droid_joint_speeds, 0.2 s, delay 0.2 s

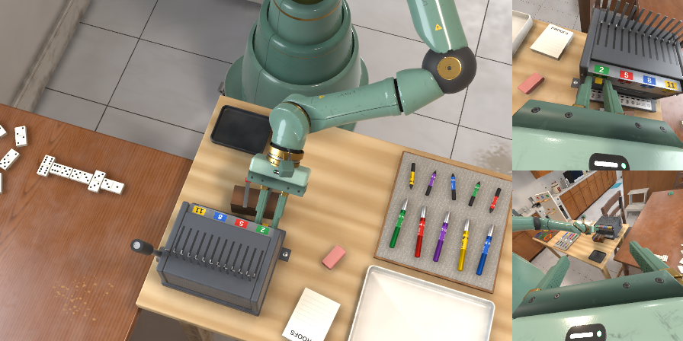R joints 27 31 -6 136 -122 91 -38, 379 -97 383, 27 90 -33, 95 -31 -9, 110. L joints 26 62 -51 102 22 -72 -68, 497 463 83, 66 43 -62, 55 -84 0, 22. Torso joints 406. Camera 785 836 1361, -24 -34 -91, -79 62 -2

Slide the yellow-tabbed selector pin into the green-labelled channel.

[0.00, 0.00, 0.00, 0.00, 0.00, 0.00, 0.00, 0.00, -0.15, 0.04, 0.02, 0.28, 0.01, -0.29, 0.21, 0.80, 0.000]
